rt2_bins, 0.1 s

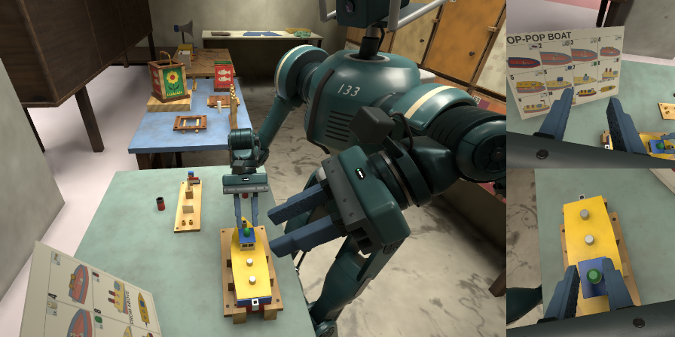R 347 44 948, 19 60 -78, 96 -29 1, 28. L 424 315 1205, 75 -35 -56, -42 -91 -1, 40. Base. Camera 556 514 1441, -36 -76 -54, -91 41 2

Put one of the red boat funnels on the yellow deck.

0 136 116 131 127 127 121 149 128 128 128 128 128 128 162 128 128 128
